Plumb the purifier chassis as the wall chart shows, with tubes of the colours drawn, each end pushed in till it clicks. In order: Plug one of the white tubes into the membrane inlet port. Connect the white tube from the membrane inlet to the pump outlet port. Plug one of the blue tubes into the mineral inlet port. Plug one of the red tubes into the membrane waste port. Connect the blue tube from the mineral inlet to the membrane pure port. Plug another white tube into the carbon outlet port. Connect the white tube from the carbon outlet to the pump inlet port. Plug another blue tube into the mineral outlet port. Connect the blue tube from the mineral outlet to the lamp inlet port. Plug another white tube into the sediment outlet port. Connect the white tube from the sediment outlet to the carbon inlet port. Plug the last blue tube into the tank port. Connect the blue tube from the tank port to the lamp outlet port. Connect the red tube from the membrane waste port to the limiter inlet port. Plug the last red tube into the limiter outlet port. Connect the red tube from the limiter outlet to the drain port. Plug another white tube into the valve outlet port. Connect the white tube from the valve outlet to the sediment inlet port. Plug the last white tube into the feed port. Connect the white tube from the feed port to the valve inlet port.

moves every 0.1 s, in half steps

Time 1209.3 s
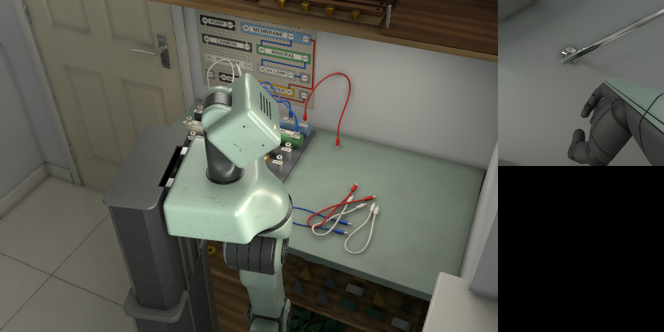C540 R536794387573548548556499417014t522533629i523580630m508553590r487548580e498804459

B497500459
B497500464
B497500469
B498500473
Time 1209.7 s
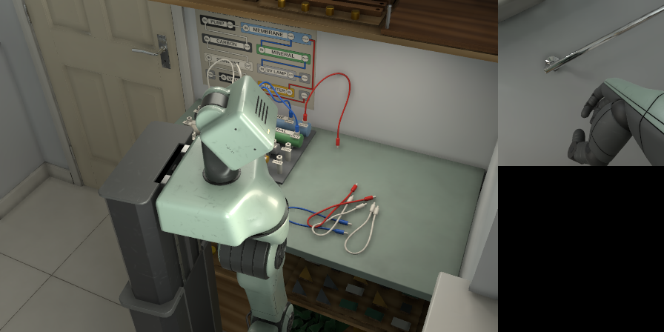C540 R529794380578548540547499412014t522533629i523580630m508553590r487548580e499804456

B499500478
R502500501 B499500484
B499500489
B499500494
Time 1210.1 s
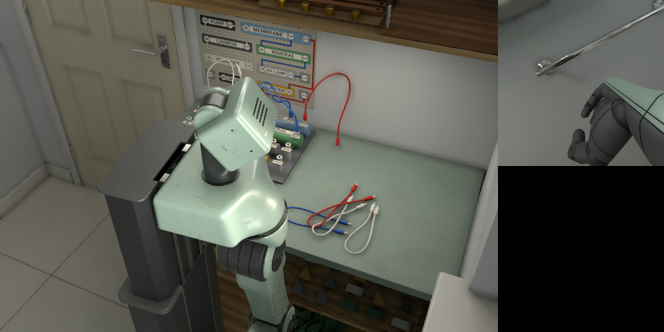C540 R527794378579548537543499410014t522533629i523580630m508553590r487548580e499804455

B498500499
B493500501
B486500500
B478500499
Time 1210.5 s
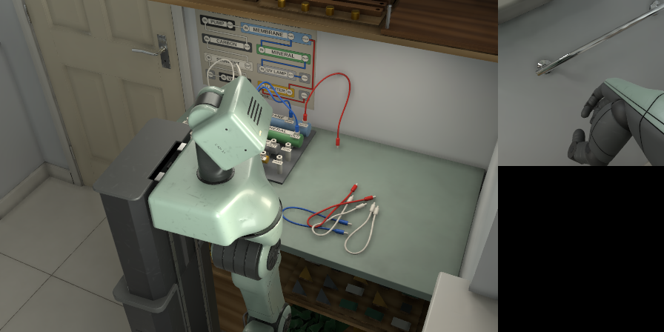C540 R523794380579548537543499410014t522533629i523580630m508553590r487548580e496804456

B471500499
B465500499
B459500498
R499500502 B453500498
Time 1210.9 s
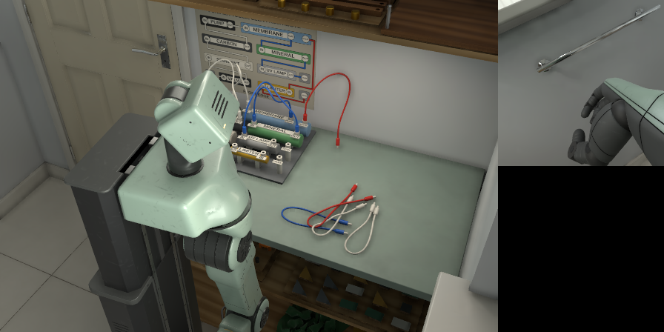C540 R508794386579548537543499410014t522533629i523580630m508553590r487548580e482804462

B448500499
B444500499
B441500499
B439500499
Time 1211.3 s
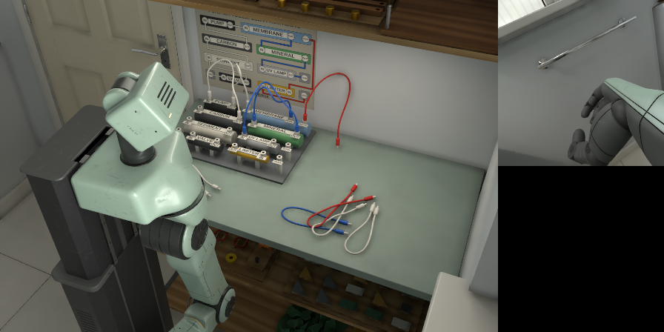C540 R484794395580548537542499409014t522533629i523580630m508553590r487548580e460804471

B438500500
B437500500
B437500500
B438500499
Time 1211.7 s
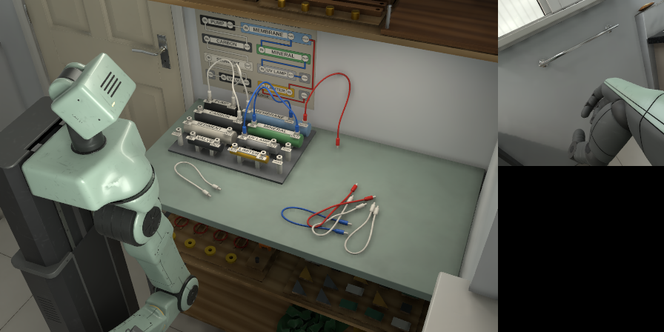C540 R458794406580548536542498409014t522533629i523580630m508553590r487548580e435804482

B441500499
B444500500
B449500500
B453500500
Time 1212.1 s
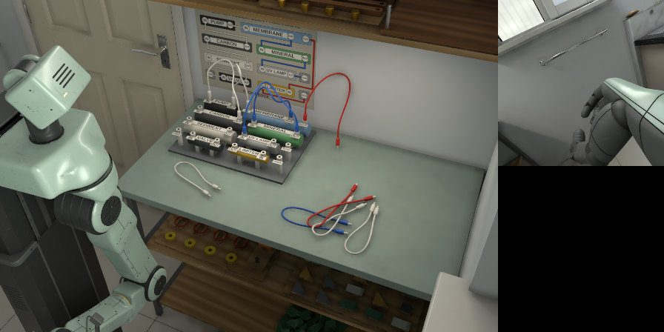C540 R436794415580548536542498409014t522533629i523580630m508553590r487548580e412804491

B459500500
B465500500
B471500500
B478500500
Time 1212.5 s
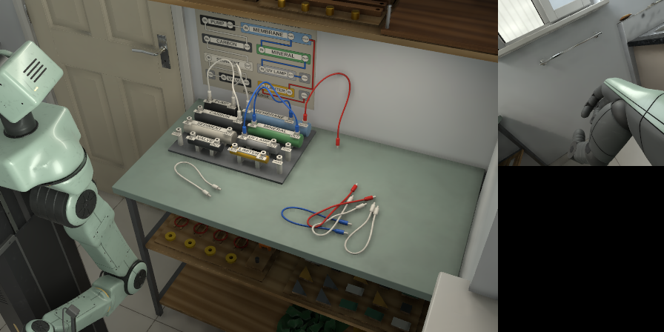C540 R422794420580548536542498409014t522533629i523580630m508553590r487548580e397804497

B486500500
B493500500
B499500502
B501500507
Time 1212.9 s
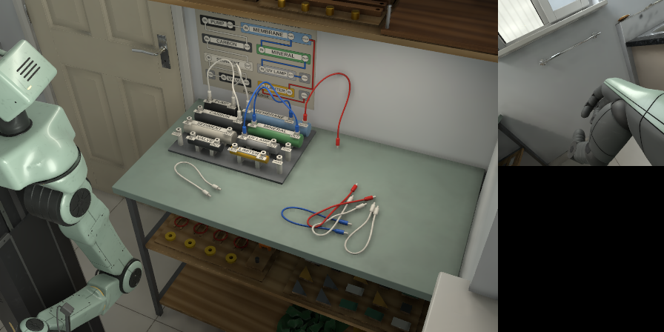C540 R420794421580548536542498409014t522533629i523580630m508553590r487548580e393804498

B502500514
B503500520
B504500526
B505500531
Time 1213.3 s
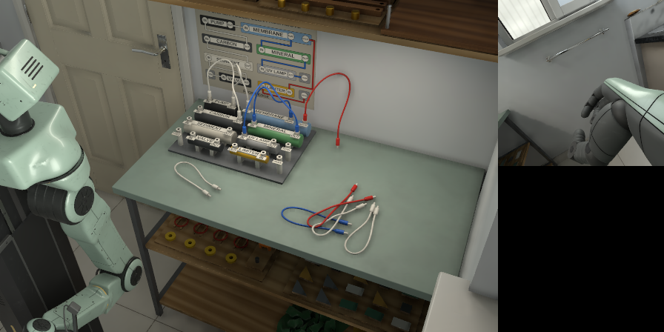C540 R425794425577548542548498412014t522533629i523580630m508553590r487548580e394804500

B506500536
B506500541
B507500545
B508501550
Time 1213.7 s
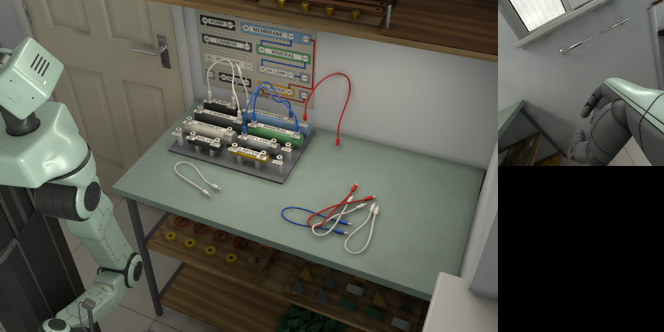C540 R435794432571548551559498419014t522533629i523580630m508553590r487548580e394804502

R502500501 B508501554
B509501557
B510501559
B510501563
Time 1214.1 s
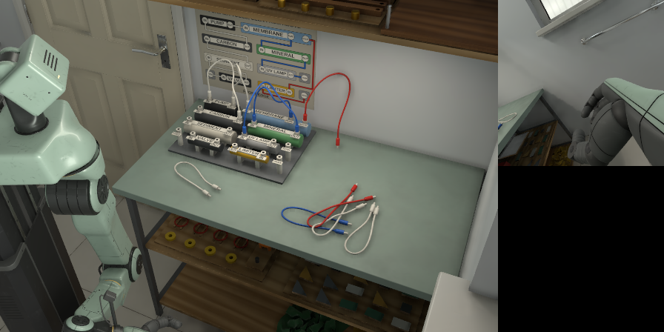C540 R447794445561548563573499431014t522533629i523580630m508553590r487548580e394804506

B510501565
B510501567
B510501568
B511501569
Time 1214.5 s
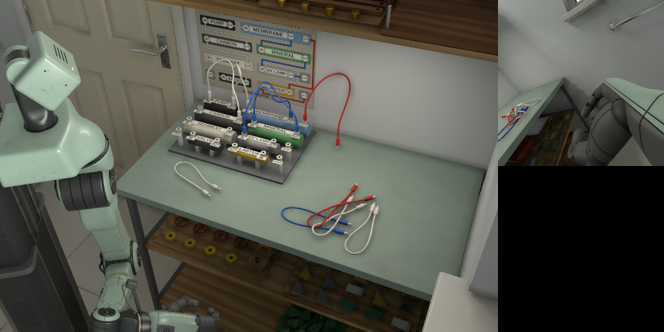C540 R457794461546548574585499448014t522533629i523580630m508553590r487548580e392804510

B511501569
B510501568
B510501567
B510501566
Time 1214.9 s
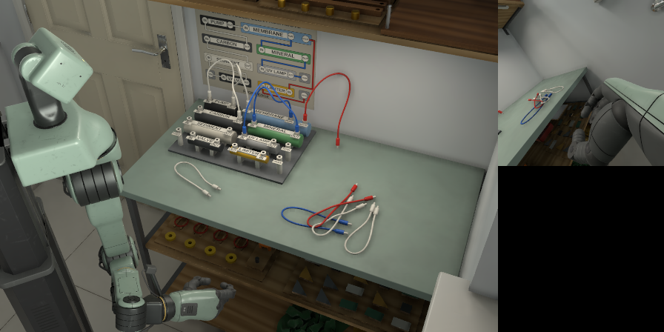C540 R464794480530548582594499467014t522533629i523580630m508553590r487548580e390804514

B510501564
B510501562
B509501559
B508501556
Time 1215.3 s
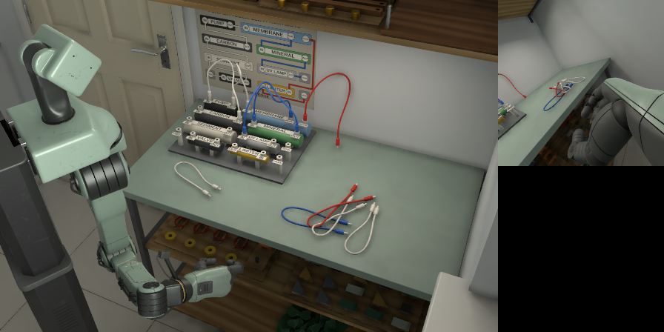C540 R466794498514548586599499485014t522533629i523580630m508553590r487548580e388804518

B508501552
B508501548
B507501543
B506501538
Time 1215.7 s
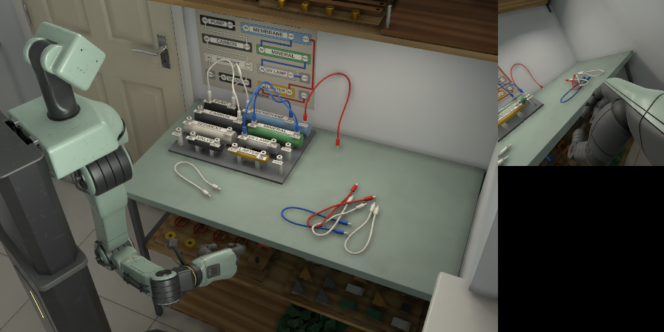C540 R466794511502548587600499499014t522533629i523580630m508553590r487548580e385804520

B505501533
B504501528
B503500523
R501500498 B502500517
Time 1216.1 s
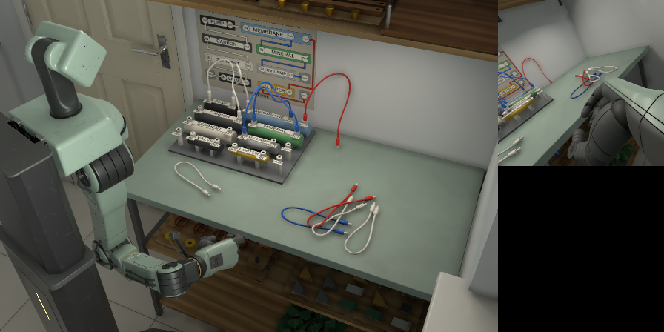C540 R465794519495548587600499507014t522533629i523580630m508553590r487548580e384804521

B501500511
B501500505
hold
hold
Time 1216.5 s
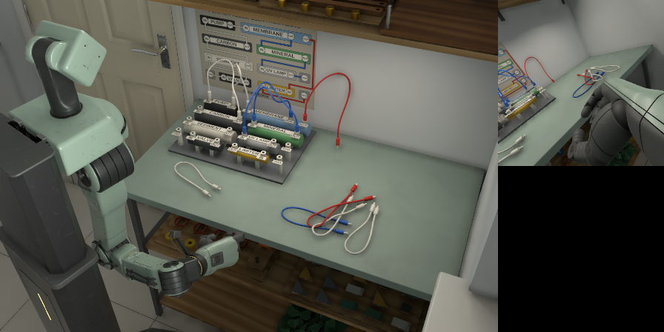C540 R465794520493548587600499508014t522533629i523580630m508553590r487548580e383804521

hold
R514500507499500502500
R533500514497500503500
R550498521493502508500
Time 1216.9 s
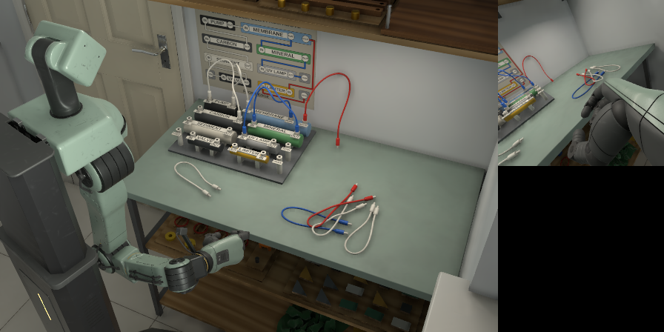C540 R470794522492550586600501509014t522533629i523579630m508553590r487548580e384805518

R561498525488504511500
R567498527483504513500
R571498528480506514500
R574496530478510516500
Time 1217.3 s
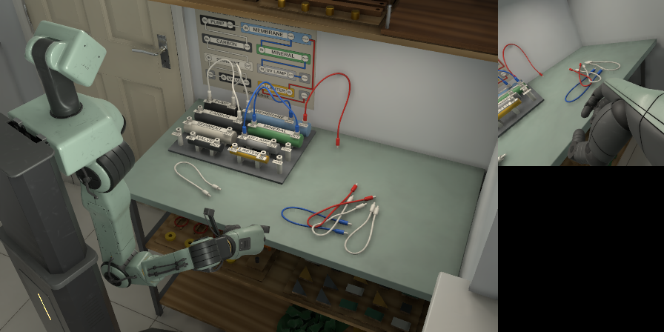C540 R485794528488559580599513505014t522533629i523579630m508553590r487548580e393807507

R578494531473514516500
R576492530470516513500
R574490532470518509500
R572488531470520507500
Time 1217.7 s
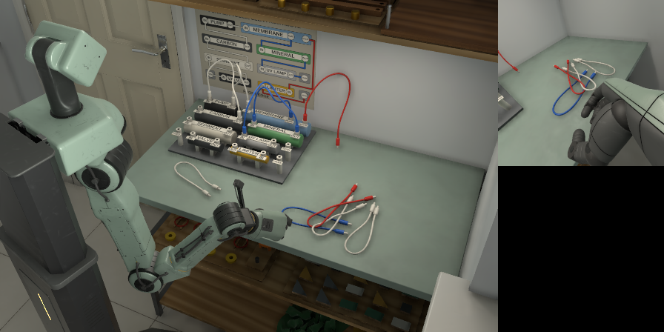C540 R501794534490574566597522490014t522533629i523579630m508553590r487548580e412807501

R570486530472522503500
R568484530473522499500
R565484531472524497500
R564482530475524493500
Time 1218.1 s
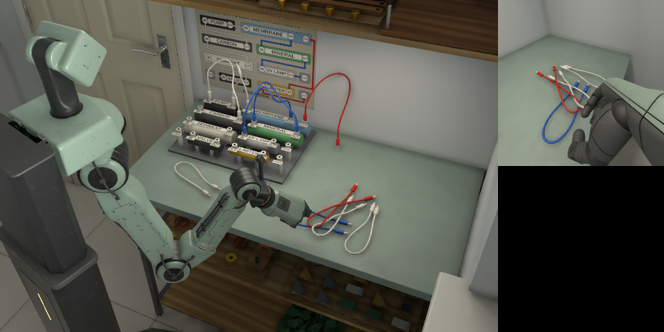C540 R517791540500586550593518469014t522533629i523579630m508553590r487548580e430804506

R561484532478522490500
R556494528483520488500
R547508523487518487500
R535518516492512491500
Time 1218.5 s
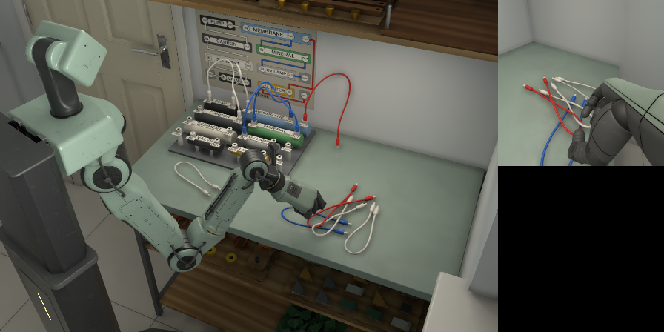C540 R529791545513591539589507455014t522533629i523579630m508553590r487548580e437801513

R518524508
R508522503
hold
hold
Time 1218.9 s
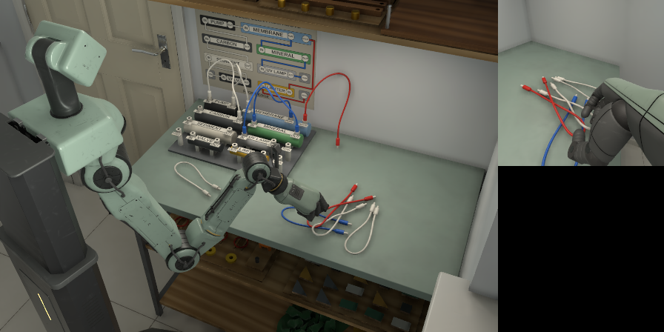C540 R530794545514591538588506454014t522533629i523579630m508553590r487548580e435802514

hold
R502512505498510499500t500503500i500497500
R507526511498520499500t500504500i501495500
R510536514498524499500t500504500
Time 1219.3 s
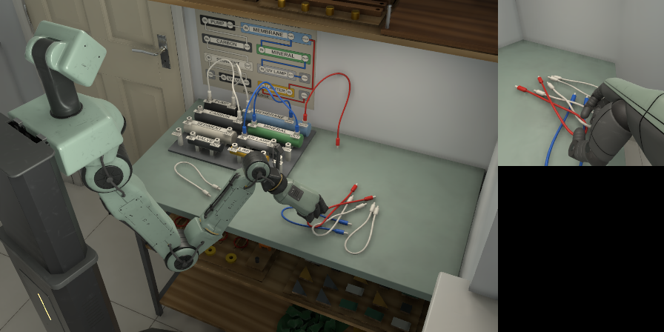C540 R532798547518591536584505445010t522536629i524576631m508553590r487548580e434802515

R510542514501524498500t500500499i500498499
R508548513501524498500t501506497i501494497m500500497r500500498
R507550511498522499500t499500500i500500501m500499500r500501500
R506542508498514499500t500501500i500499500r500500501
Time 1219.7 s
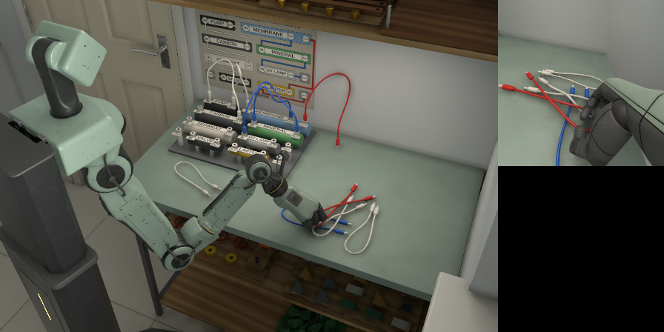C540 R534808549524592532573504432005t522539628i524573630m508552589r487549579e430803516

R502532505500506500500t499499501i499502501m500500502r500500501
R500516500t500500501
hold
R500502500i500502501
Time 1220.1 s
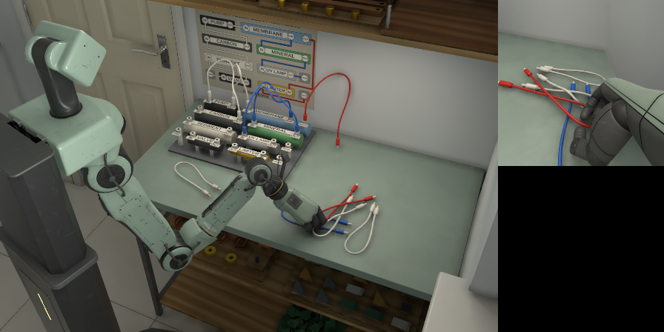C540 R534811549525591532572504431006t522538629i524574630m508552590r487548580e429803516

hold
hold
R500512500t500501500i500500501
R502520501t500505500i500496501
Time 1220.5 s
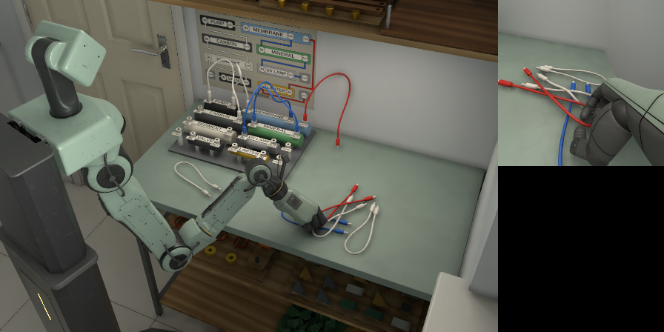C540 R534812549526591532572504431005t522539629i524574630m508552590r487548580e429803516

R500520500
R500520500501500503500t500504500i500495500
Rt500503500i501495500
Rt500503500i501495500
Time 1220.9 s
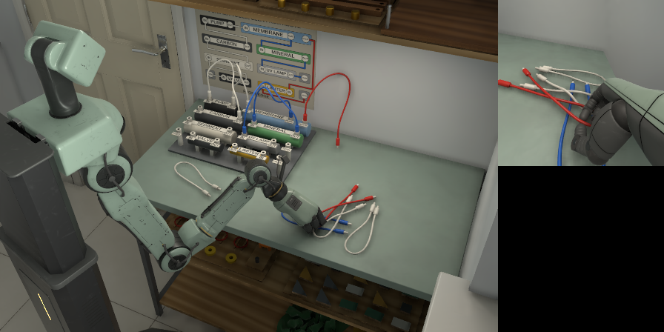C540 R534812549527591531572502430000t522544629i524569631m508552589r487548580e428803516

R499518504t500503500i501495500
Rt500504499i500499499
Rt500505499i500500499
R499516504t500505499
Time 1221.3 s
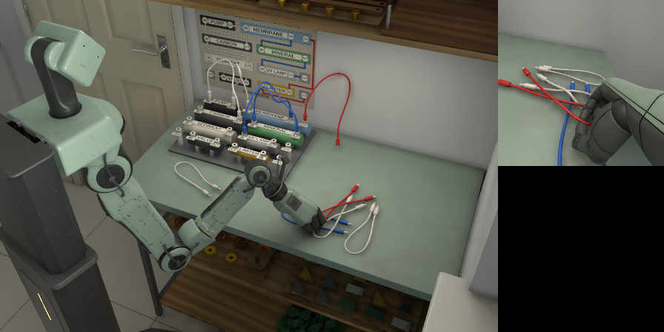C540 R534812549527591531572502430000t522547629i525570631m508552590r487548580e428803516

R499510502t501503498i501495498m500500499
R499502502t502512493i502486493m500500497r500500497
R501490503t503520487i504478487m500499496r500500496
R501474503t504523485i505478485m500500496
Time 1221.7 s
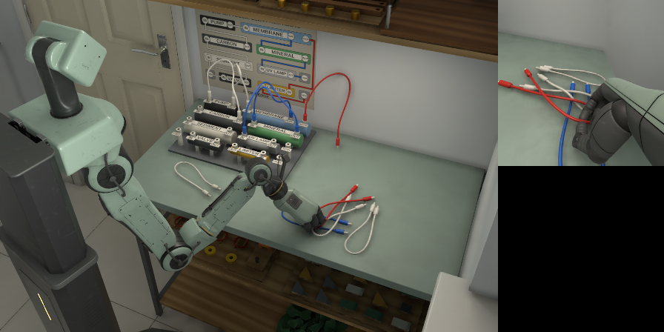C540 R534811550525592531572504431000t522548628i525566630m508552586r487549576e429803516

R500458500i505479486m500500496r500500497
R498454499m500500496r500500497
R500470500m500500496r500500497
R502488501m500500496r500501497
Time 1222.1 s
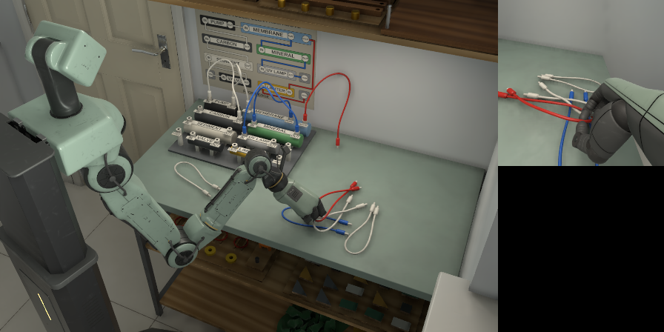C540 R534803550525591532572504431000t523548628i525566629m508552581r487549573e433802518

Rm500500496r500501497
Rm500500496r500501497
R500498500m500501497r500501497
R500490500
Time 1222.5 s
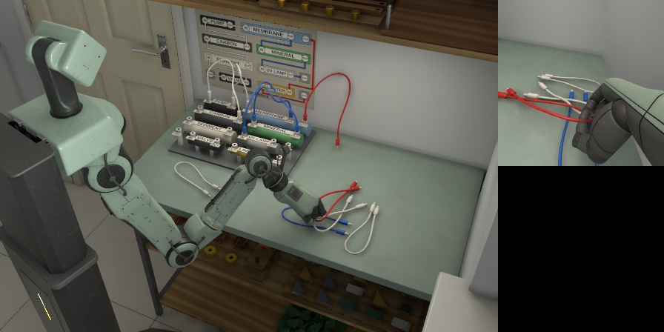C540 R534803550525591532572505431000t523548628i525566629m508553576r487550569e433802518

R502480501m500502499r500501498
R502468501r500501499
R501458503
R503450503
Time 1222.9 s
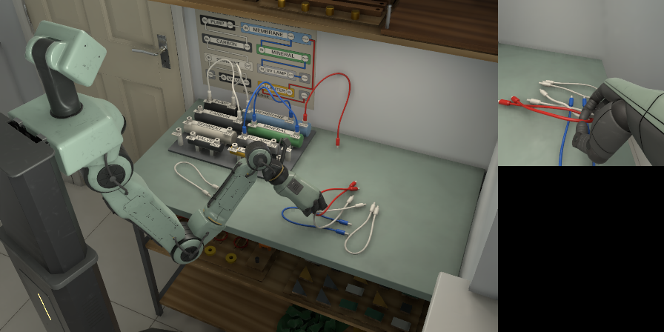C540 R534795550525591532572505431000t523548628i525566629m508554576r487551568e437800520

R505446504503500499500
R505442504506498496500
R505440504506498494500
R504442501509498492500
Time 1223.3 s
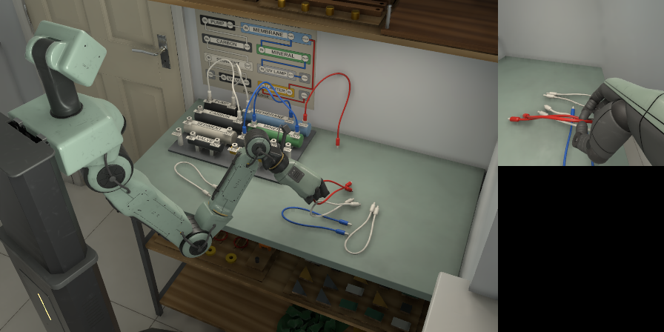C540 R536782551528589536573505431000t522548628i525566629m508554576r487551568e443797523

R505440504512496489500
R507442504515496488500
R507442504517496487500
R505442504517496487500
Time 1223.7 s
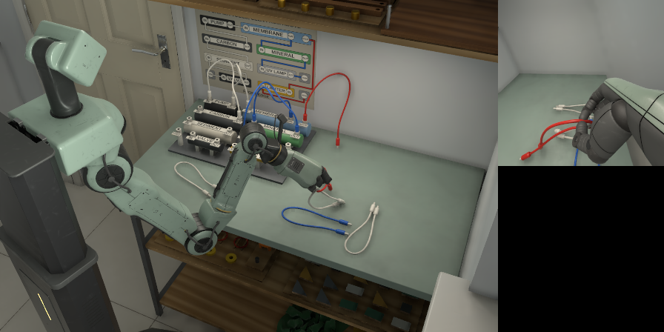C540 R537769552535581547575506434000t522548628i525566629m508554576r487551568e448795523

R508442503515498486500
R509442503515496486500
R507442504515496488500
R507442504515498488500
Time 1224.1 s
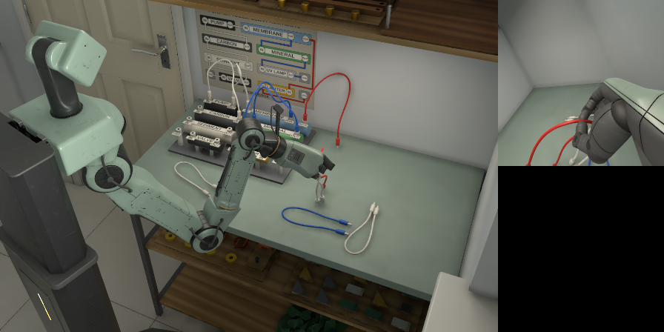C540 R539755553541572556577505437000t522548628i525566629m508554576r487551568e452792523

R509444505514498490500
R509446505511496491500
R509448503507498492500
R508456503504500495500
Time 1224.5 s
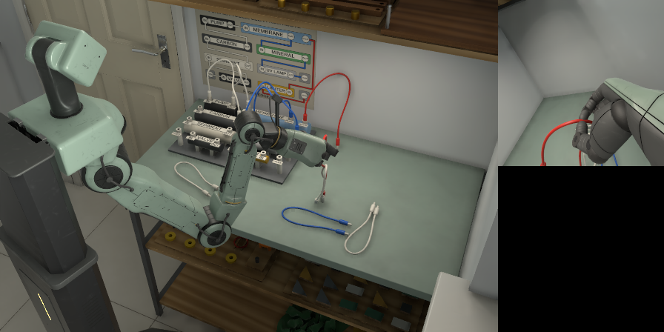C540 R542744555545565561578505438000t522548628i525566629m508554576r487551568e458788524

R505462504503500499500
R505472504
R504482501
R502490501
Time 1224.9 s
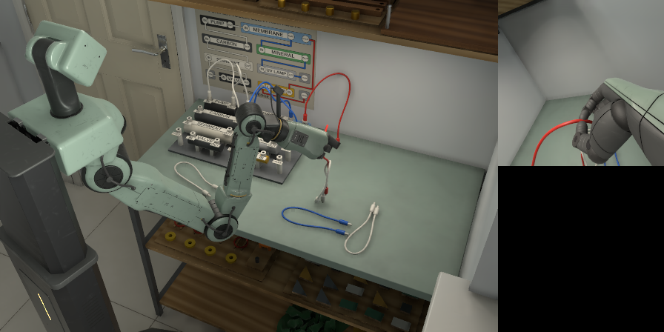C540 R542738555544565562578505438000t522548628i525566629m508554576r487551568e463784526

hold
hold
hold
hold
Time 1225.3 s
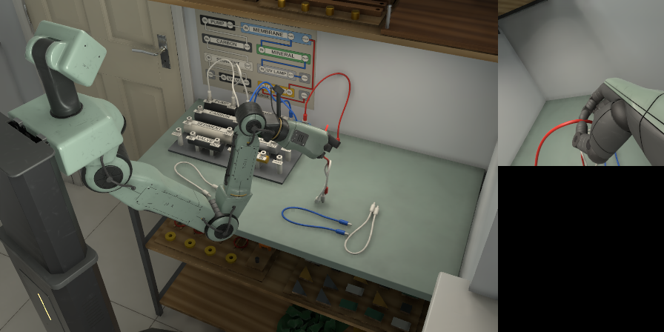C540 R543738555544565562578505438000t522548628i525566629m508554576r487551568e464783526

hold
hold
hold
hold
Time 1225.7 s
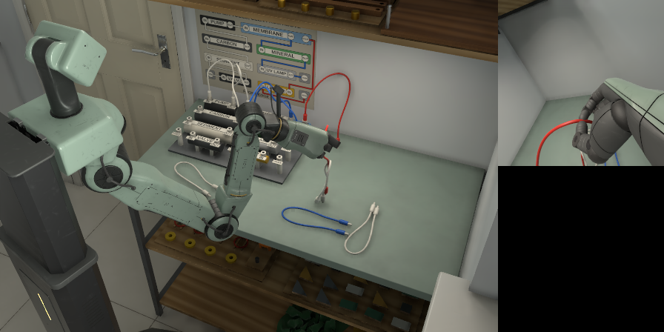C540 R542738555545565562578505438000t522548628i525566629m508554576r487551568e464784526

hold
hold
hold
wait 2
R507496498
